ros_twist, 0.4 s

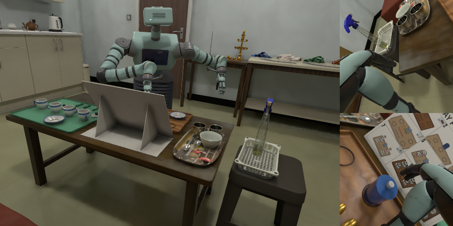R 573 -44 122, 3 2 -100, 98 -18 3, 81, tips 13 -21 97, 18 100 98, 3 100 99. L 450 420 165, 0 0 -100, -100 0 0, 81, tips 13 11 103, 18 -89 104, 3 -89 105. Base. Camera 1735 -55 497, -93 11 -36, 10 99 6

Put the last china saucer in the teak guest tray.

right_twist: {linear: {x: 0.033, y: -0.241, z: 0.000}, angular: {x: -0.01, y: 0.01, z: -0.58}}
right_gripper: {position: 0.081}
right_thumb: {thumb_x: 0.000, thumb_y: 0.000, thumb_z: 0.000}
right_index: {index_x: 0.000, index_y: 0.000, index_z: 0.000}
right_middle: {middle_x: 0.000, middle_y: 0.000, middle_z: 0.000}
left_twist: {linear: {x: 0.000, y: 0.000, z: 0.000}, angular: {x: 0.00, y: 0.00, z: 0.00}}
left_gripper: {position: 0.081}
left_thumb: {thumb_x: 0.000, thumb_y: 0.000, thumb_z: 0.000}
left_index: {index_x: 0.000, index_y: 0.000, index_z: 0.000}
left_middle: {middle_x: 0.000, middle_y: 0.000, middle_z: 0.000}
cmd_vel: {linear: {x: 0.000, y: 0.000}, angular: {z: 0.000}}
